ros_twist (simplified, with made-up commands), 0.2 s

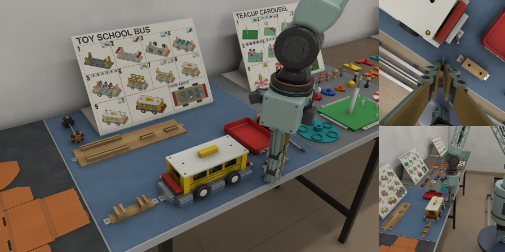R 336 -470 23, 0 0 -100, -88 -48 0, 7. Base. Camera 860 -19 579, -44 -72 -54, -86 51 2

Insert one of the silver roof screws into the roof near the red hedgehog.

twist: {linear: {x: 0.000, y: 0.000, z: 0.074}, angular: {x: 0.00, y: 0.00, z: 0.00}}
gripper: {position: 0.000}
cmd_vel: {linear: {x: 0.000, y: 0.000}, angular: {z: 0.00}}
